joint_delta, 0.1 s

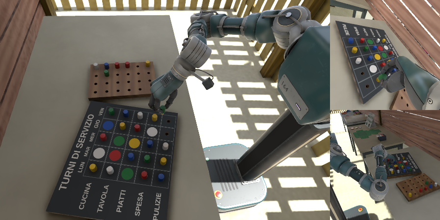R joints 48 50 -51 131 45 -85 47, 464 -92 119, 0 1 -100, 95 32 0, 13, tips 15 33 124, 24 61 125, 7 61 125, -10 43 56, -22 42 51. Torso joints 657. Base. Camera 574 315 715, -16 -55 -82, -98 18 7

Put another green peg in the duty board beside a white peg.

R492442461496453491507487t502510497i499495498m500495498r500500500l501499501
